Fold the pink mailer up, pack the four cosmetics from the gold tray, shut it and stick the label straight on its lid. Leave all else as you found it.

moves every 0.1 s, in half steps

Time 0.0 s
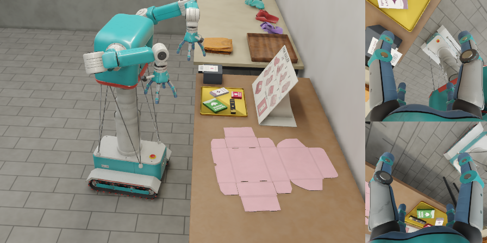C534 R481747668499600500518500598126t500427623i572500623m500572623r428500623e411701655 L520736762501600500482501402126t500573623i573500623m500427623r427500623e513695832

R498502500 L498502500
R498498500 L498498500
R498486500e500486500 L498486502e498488500
R498472502e500472500 L498472502e498474500
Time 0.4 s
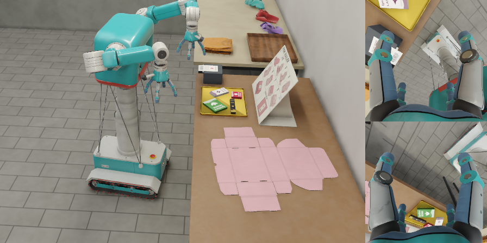C534 R481745668499600501519500598126t500427623i572500623m500572623r428500623e411700655 L520733762501600501482501402126t500573623i573500623m500427623r427500623e512694832

R498462502e500466498 L498460500e496462500
R498452500e502466496 L498452500e492456498
R498448500e502468496 L498448500e492454498
R498454502e502468496 L498454500e494456500
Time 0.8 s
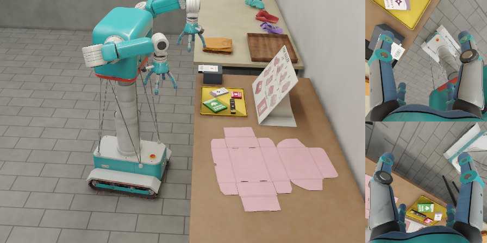C534 R481734668499600501519500598126t500427623i572500623m500572623r428500623e411693654 L520722762500600500482500402126t500573623i573500623m500427623r427500623e511684832

R500456502e502466496 L498458500e494458500
R500460500e502466496 L498460500e496460500
R500460500e502466496 L498460502e496458500
R498462500e500466498 L500462502e496458500
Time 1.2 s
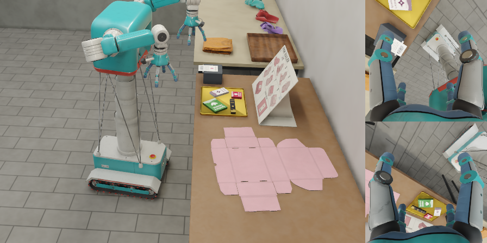C534 R481724668499600500518500598126t500427623i572500623m500572623r428500623e412685654 L519713762500600501482501402126t500573623i573500623m500427623r427500623e510675832

R498464500e500468498 L500464500e496462500
R498464500e502470496 L498464500e498464498
R498460500e502468496 L498460500e498460500
R500460500e502464498 L500460500e498458500
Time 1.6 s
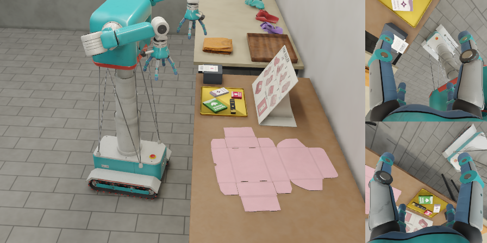C534 R481716668499600501519500598126t500427623i572500623m500572623r428500623e412678653 L520704762500600501482501402126t500573623i573500623m500427623r427500623e509667832

R500470502e500464498 L500470500e500464500
R500484500e498476498 L500484500e502478502
R498496500 L498496500
hold
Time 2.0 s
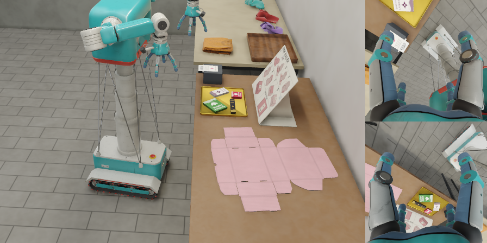C534 R481713668499600501518500598126t500427623i572500623m500572623r428500623e412673653 L520701762500600500482501402126t500573623i573500623m500427623r427500623e509662832

hold
hold
hold
hold
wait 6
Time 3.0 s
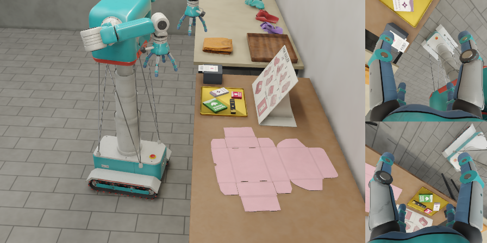C534 R481712668499600501518500598126t500427623i572500623m500572623r428500623e412673653 L520701762500600500482501402126t500573623i573500623m500427623r427500623e509662832

B501500497
B503500492
R500502500 B504500485
B506500479
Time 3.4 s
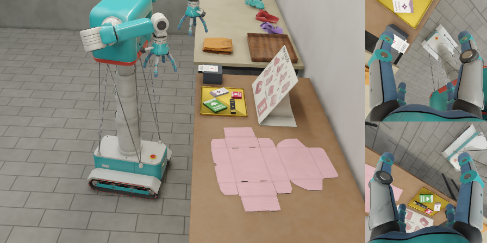C534 R481712667499600501520500598126t500427623i572500623m500572623r428500623e411673653 L521701760500600500480501402126t500573623i573500623m500427623r427500623e511662830

R494500500 B508499475
R496502500 B509498472
B510497469
B512496465
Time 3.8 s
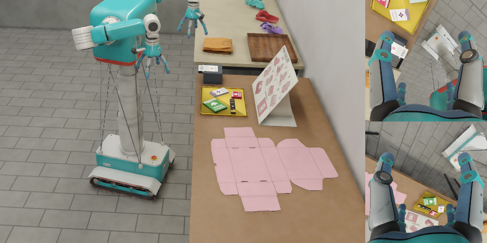C534 R472712662499600501529500596126t500427623i572500623m500572623r428500623e401672655 L520701751501600500471501404126t500573623i573500623m500427623r427500623e518662822

B513495463
B515493463
L500502500 B516492460
B518490459
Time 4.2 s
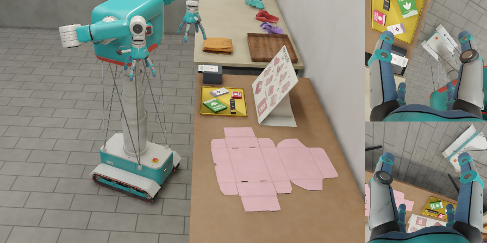C534 R459712657499600501541500591126t500427623i572500623m500572623r428500623e386672659 L519701739501600500459501409126t500573623i573500623m500427623r427500623e527662807

R498502500 L498502500 B519489458
B521487458
B523485456
B525484453
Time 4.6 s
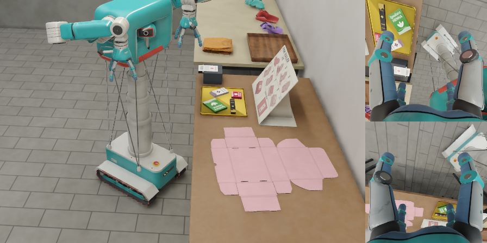C534 R438712651500600501559500580126t500427623i572500623m500572623r428500623e369672668 L514701719501600500441501419126t500573623i573500623m500427623r427500623e535662786

L500502498 B526482449
B527481447
B528479445
R498502500 B528477443
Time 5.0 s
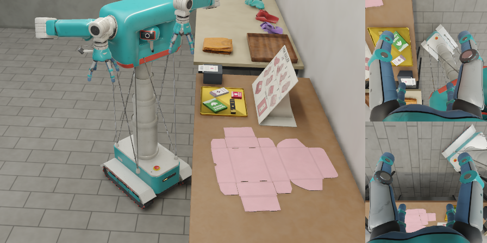C534 R417712649500600501575500566126t500427623i572500623m500572623r428500623e354672680 L506701699501600500425501434126t500573623i573500623m500427623r427500623e541662760

B529475440
L498502502 B529473439
B529471438
B529469436
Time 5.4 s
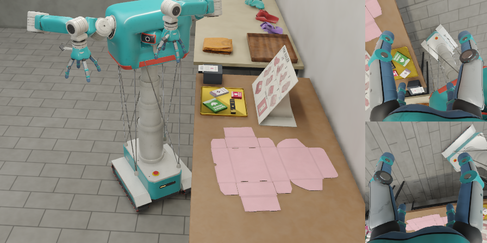C534 R394712652500600501589500545126t500427623i572500623m500572623r428500623e340672697 L492701678501600500411500454126t500573623i573500623m500427623r427500623e541662729

R498502500 B530467436
B530464437
L498502498 B529462435
B529460434
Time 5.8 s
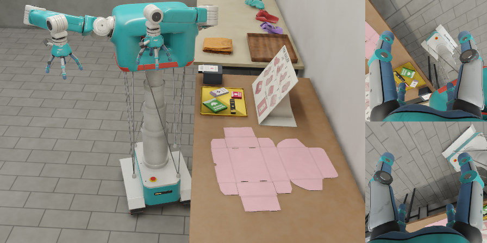C534 R372712659500600501598500521126t500427623i572500623m500572623r428500623e331672718 L473701660500600500402500478126t500573623i573500623m500427623r427500623e533662697

B528457436
B528455437
B527453437
B527451437
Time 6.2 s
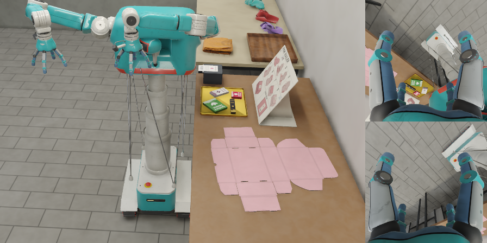C534 R352712672500600501600500496126t500427623i572500623m500572623r428500623e327672739 L450701648501600500400501503126t500573623i573500623m500427623r427500623e518662669

R498502502 B526448439
B525446441
B525443444
B525441447
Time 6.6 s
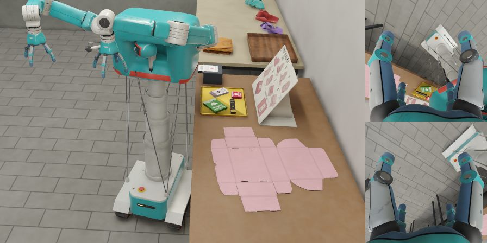C534 R337712689501600501596500472126t500427623i572500623m500572623r428500623e329672760 L427701642500600500404501527126t500573623i573500623m500427623r427500623e497662646

B526439449
B528437451
B529435454
B528434457
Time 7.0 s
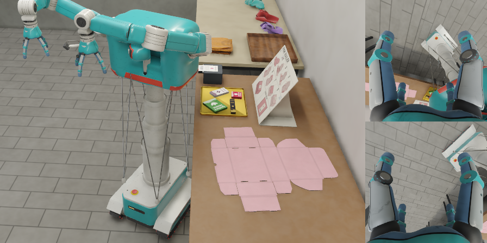C534 R328712706501600501588500453126t500427623i572500623m500572623r428500623e335672777 L406701642500600499411501547126t500573623i573500623m500427623r427500623e476662631

B528433459
B527431464
B525430468
R500502500 B523429472
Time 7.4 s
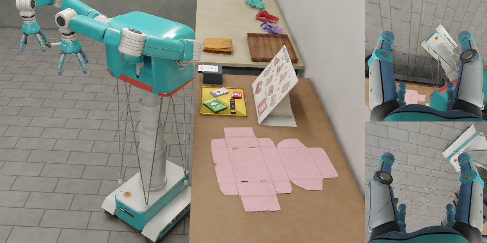C534 R322712720501600500579500438126t500427623i572500623m500572623r428500623e341672789 L387701643500600499421501561126t500573623i573500623m500427623r427500623e454662620

B521427476
B519426481
R500502500 B517425485
B515424489
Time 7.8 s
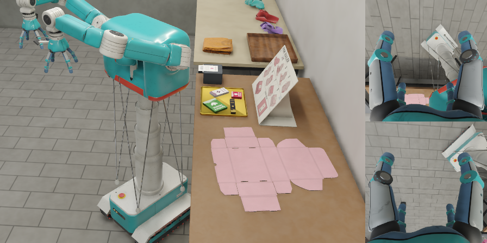C534 R319712731501600500570500429126t500427623i572500623m500572623r428500623e347672796 L374701646500600499429501571126t500573623i573500623m500427623r427500623e438662615

B512423494
B510422499
B509421504
R502500500 B507420508
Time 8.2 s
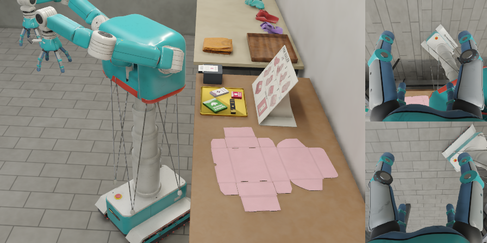C534 R318712736501600500565500424126t500427623i572500623m500572623r428500623e350672800 L367701648500600499434501575126t500573623i573500623m500427623r427500623e428662613

B504420513
L504500502
B502419520
B500421503
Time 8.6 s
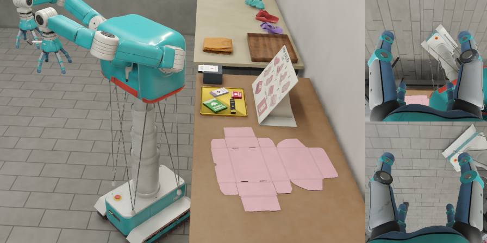C534 R316712729501600500569500427126t500427623i572500623m500572623r428500623e344673794 L369701643500600499431501572126t500573623i573500623m500427623r427500623e432661611

B502421498
B506421512
B509420537
R498502492 L499504490 B510420549
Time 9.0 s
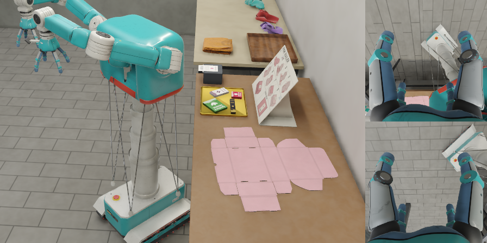C534 R315712731501600500567500425126t500427623i572500623m500572623r428500623e345672795 L366701644500600499433501574126t500573623i573500623m500427623r427500623e427662610

B511421557
R502502504 L504500504 B511422561
B512424565
R502502498 B514426570
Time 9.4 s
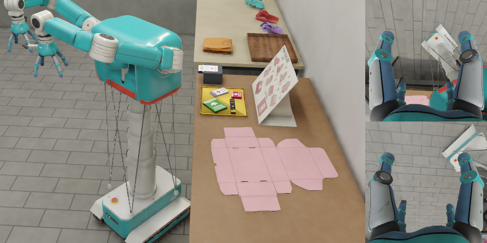C534 R309712716501600500573500432126t500427623i572500623m500572623r428500623e333673782 L368701634500600499426501568126t500573623i573500623m500427623r427500623e433662605

R500502496 B516427575
B517429579
R500502500 B518431582
L502502500 B520433585
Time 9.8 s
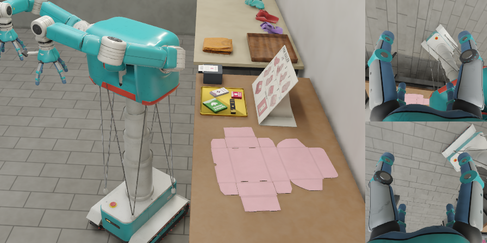C534 R303712691501600501582500443126t500427623i572500623m500572623r428500623e317673760 L374701619500600499417501556126t500573623i573500623m500427623r427500623e442662600

L502502498 B522436589
R500502498 B523438593
B525441597
B526443599
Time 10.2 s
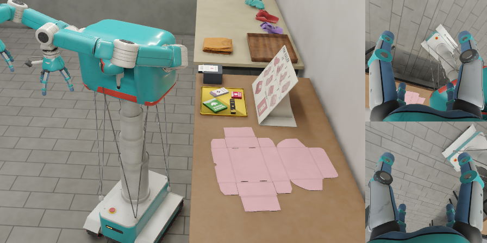C534 R301712658501600501592500460126t500427623i572500623m500572623r428500623e301673729 L384701600500600499408501540126t500573623i573500623m500427623r427500623e454662594

B527446601
R502502498500498500500 L502502498 B529449604
B530452606
B531455608
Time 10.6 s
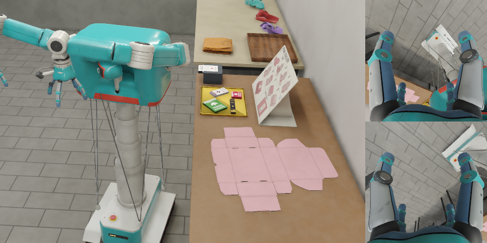C534 R306712620501600501598500482126t500427623i572500623m500572623r428500623e291674689 L400701581500600500402501519126t500573623i573500623m500427623r427500623e470662591

B533458609
B534462611
L502502500500498500500 B534465613
L502502500 B535468615
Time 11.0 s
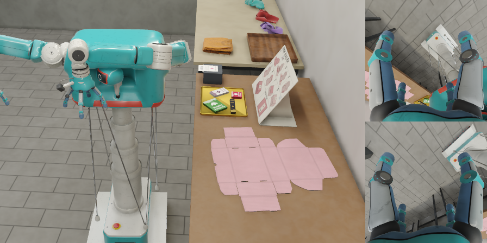C534 R321712579500600501600500506126t500427623i572500623m500572623r428500623e290674642 L422701564501600500400501494126t500573623i573500623m500427623r427500623e487662591

R502502500 B536471615
B536474616
B534478618
B533481617
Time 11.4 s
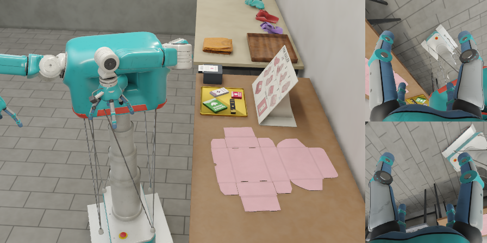C534 R348712539500600501595500531126t500427623i572500623m500572623r428500623e302674592 L449701550501600500405501468126t500573623i573500623m500427623r427500623e505662593

B531485614
L502502502 B530489613
B530492614
R502502502 B530496613
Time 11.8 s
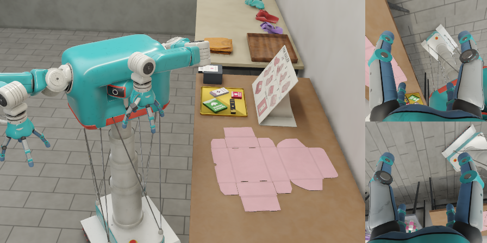C534 R383712508500600501584500554126t500427623i572500623m500572623r428500623e325674547 L478701544501600500416501445126t500573623i573500623m500427623r427500623e522662599

B530500612
B530503608
B531507595
R500500502 B531509585
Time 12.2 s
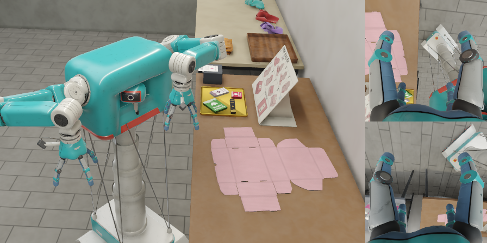C534 R432712486500600501564500577126t500427623i572500623m500572623r428500623e365674506 L512701549501600500436501423126t500573623i573500623m500427623r427500623e537662615

B531512572
R498502502 B531515557
L498502500500502500500 B530517548
B528519546
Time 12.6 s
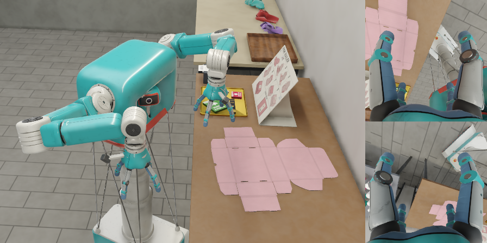C534 R478712478499600501543500590126t500427623i572500623m500572623r428500623e408674480 L540701558501600500457500410126t500573623i573500623m500427623r427500623e548662629

R498502502 B525521544
R498500502500502500500 B523523541
B522525538
B521526534
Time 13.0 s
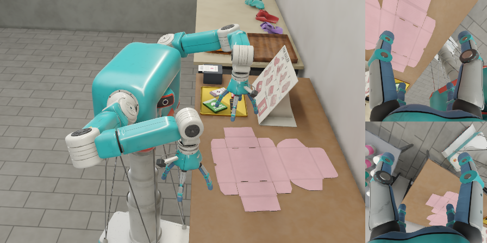C534 R515712479499600501526500597126t500427623i572500623m500572623r428500623e445673468 L560701569500600500475500403126t500573623i573500623m500427623r427500623e555662640

B518528531
R498502502 B516529527
B515531522
R498502500 B513533518
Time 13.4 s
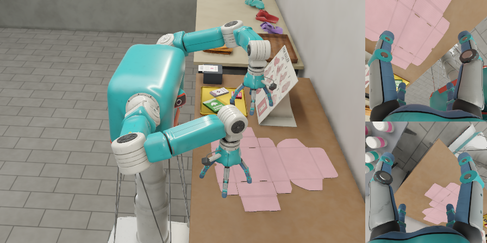C534 R544712484499600500511500599126t500427623i572500623m500572623r428500623e476673463 L575701580500600500489500401126t500573623i573500623m500427623r427500623e560662649

L498502500 B511534515
B509535511
B508536506
B507537502
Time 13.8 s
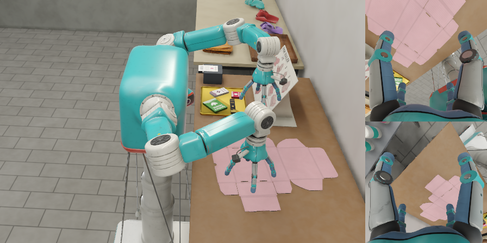C534 R562712490499600500501500600126t500427623i572500623m500572623r428500623e497673462 L584701589500600501499501400126t500573623i573500623m500427623r427500623e561662656

B505538498
B504539494
R492500500 B503539495
B502539496
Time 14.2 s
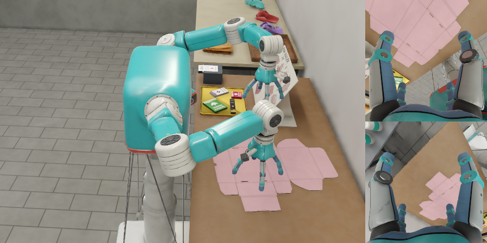C534 R566712491499600500499500600126t500427623i572500623m500572623r428500623e502673463 L586701591500600501501501400126t500573623i573500623m500427623r427500623e563662657

hold
hold
hold
hold
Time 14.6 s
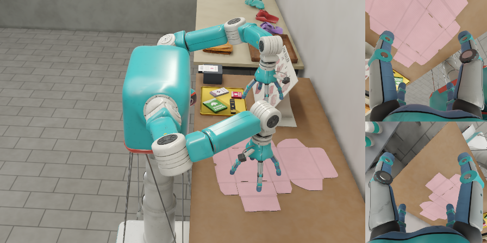C534 R565712491499600500500500600126t500427623i572500623m500572623r428500623e500673463 L585701590500600501500501400126t500573623i573500623m500427623r427500623e563662657

hold
R516524537500490500500t500507500i493500500m500493500r507500500 L507526520500474502500t500492500i492500500m500508500r508500500 B500500500
R534546572500482500500t500512500i488500500m500488500r512500500 L514552541498450504500t500488500i488500500m500512500r512500500
R543554589500478500500r511500500e598572509 L521562553498442504500t500489500i488500500m500512500r512500500
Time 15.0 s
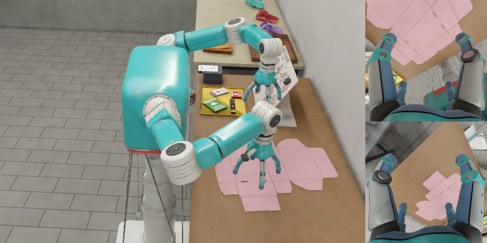C534 R568717499499600501493499600120t500433624i566500624m500566624r434500624e509682462 L587706594499600500519500402119t500566624i566500624m500434624r434500624e565664662

R543552587500480500500t500509499i490500499m500490499r510500499e589548521 L519562549498442504500t500491499i489500499m500511499r511500499
R537552584500480498500t500506500i489500500m500489500r511500500e581536527 L517560547498440504500t500494500i489500500m500511500r511500500
R535550584500478498500t500506500i489500500m500489500r511500500e578532532 L515558549498440504500t500495500i489500500m500511500r511500500
R539552586500478498500t500505500i488500500m500488500r512500500e582536543 L517560551498442504500t500495500i488500500m500512500r512500500
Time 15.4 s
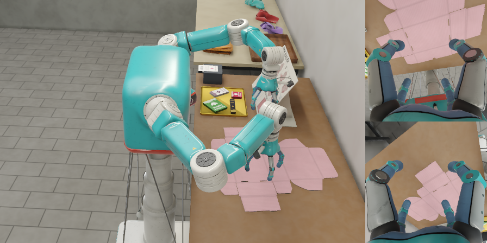C534 R578728518499600500477500597097t500443623i553500623m500553623r447500623e528691468 L591719605497600497560499420096t500557623i553500623m500447623r447500623e568670674

R543552587500478500500t500506500i489500500m500489500r511500500e580542546 L519560549498442506500t500494500i488500500m500512500r512500500
R541552584500478500500t500507500i489500500m500489500r511500500e573526552 L519560549500442506500t500492500i488500500m500512500r512500500
R539550584500478498500t500508500i488500500m500488500r512500500e565520552 L517560549500440504500t500491500i488500500m500512500r512500500
R539550586502480498500t500509500i488500500m500488500r512500500 L515558549498440502500t500491500i488500500m500512500r512500500
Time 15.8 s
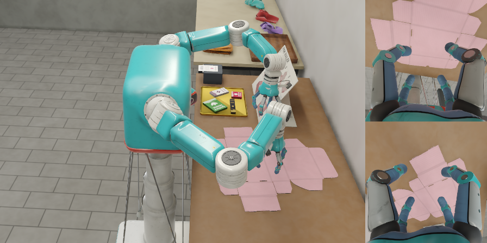C534 R587739536499600500461500592077t500451623i541500623m500541623r459500623e545697479 L596732616496600494589501454075t500548623i540500623m500460623r460500623e569675685

R539554586500478500500t500509500i488500500m500488500r512500500 L515562551498442504500t500491500i488500500m500512500r512500500
R543550585500478498500t500510500i488500500m500488500r513500500 L521556549498442504500t500489500i488500500m500512500r512500500
R541552584500478498500t500512500i494500500m500494500r506500500 L519560549498440504500t500488500i494500500m500506500r505500500
R539552584500480498500t500512500i494500500m500494500r506500500 L517562551498440504500t500488500i495500500m500505500r505500500
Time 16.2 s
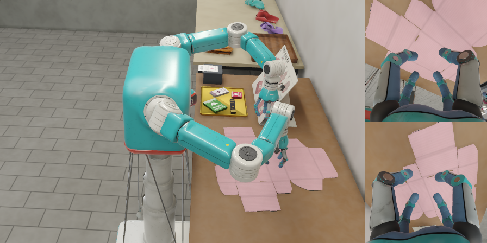C534 R595750553499600500448500586055t500461623i529500624m500529624r471500624e558705495 L600744625496600491600503491053t500538623i528500623m500472623r472500623e568682695

R537556584502480498500t500512500 L517566551498440504500t500493500
R538562578502480498500t500507497i486500495m500486495r514500495 L517572549498440504500t500492498i485500495m500515495r516500495
R536568572500482498500t500503500i498500500m500498500r501500500 L517576547498444504500t500497500i499500500m500501500r501500500
R532574570500482498500t500507497i490500496m500490496r510500496 L516584543498446504500t500491498i489500496m500511496r511500496
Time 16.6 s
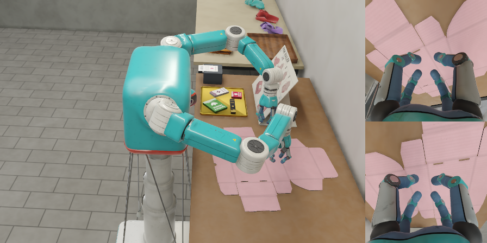C534 R605764573499600500434500576033t500474622i520500621m500520621r480500621e565712513 L604761638498599487591507541032t500526622i519500621m500481621r481500621e567689703

R530578568500484498500t500516494i481500490m500481490r519500490 L516590543500448504500t500498501i506500502m500494502r494500502
R530580564500484500500t500501500i501500500m500501500r501500500 L516594543500450504500
R527576558500484500500t500496503i509500504m500509504r491500504 L514592539498452502500t500502501
R516548537500490498500 L507558524498470500500
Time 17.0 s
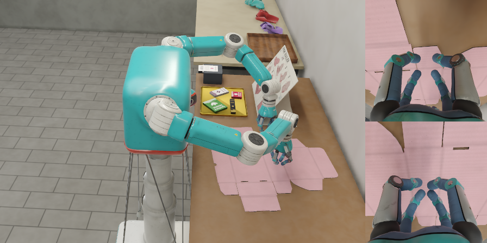C534 R612781587499600500425499566023t500479621i515500620m500515620r485500620e567718531 L608781647500599486569510572034t500524623i523500623m500477623r477500623e565700706

Rr490500503 L502520508
Ri504500501m500504501
hold
hold
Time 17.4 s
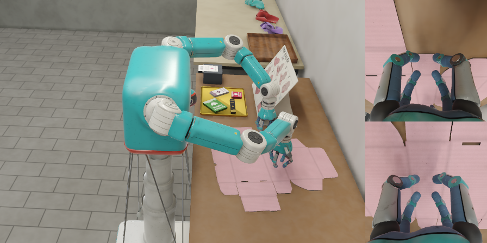C534 R612783588500600500424500565036t500475623i524500623m500524623r476500623e567719533 L608784648501599486566510575036t500525623i524500623m500476623r476500623e565702706

L498500500
R498502500
L496500500
R498502502
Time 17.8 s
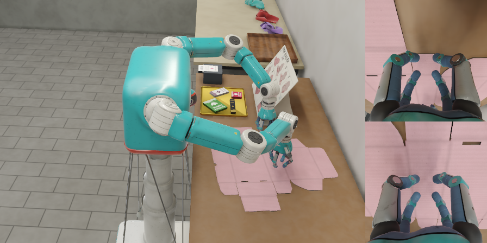C534 R612783588500600500424500566036t500475623i525500623m500525623r475500623e567719533 L608784648501599486566510575036t500525623i524500623m500476623r476500623e565702706

hold
hold
R498524500 L496522500
R498548500 L494542502
